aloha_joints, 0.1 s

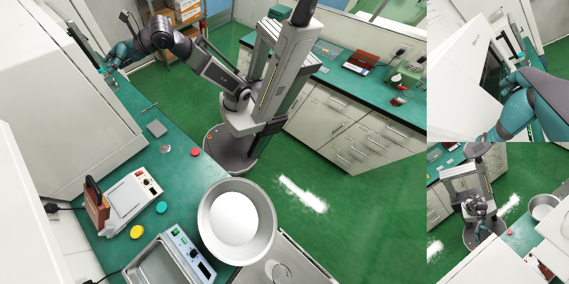R joints -15 136 49 -29 -78 109, 612 61 1316, 85 36 -39, 29 -93 -23, 91, tips 15 -10 122, 19 103 119, 4 89 123, -13 94 122, -28 97 101. Torso joints 524. Camera 408 649 1646, -15 -46 -87, -95 30 0
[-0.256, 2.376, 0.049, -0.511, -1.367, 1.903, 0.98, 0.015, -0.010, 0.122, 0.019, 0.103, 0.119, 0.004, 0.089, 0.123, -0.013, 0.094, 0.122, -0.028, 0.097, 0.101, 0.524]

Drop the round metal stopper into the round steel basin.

[-0.256, 2.376, 0.049, -0.511, -1.367, 1.903, 0.71, 0.015, -0.010, 0.122, 0.016, 0.103, 0.119, 0.006, 0.037, 0.089, -0.010, 0.033, 0.086, -0.019, 0.037, 0.083, 0.524]
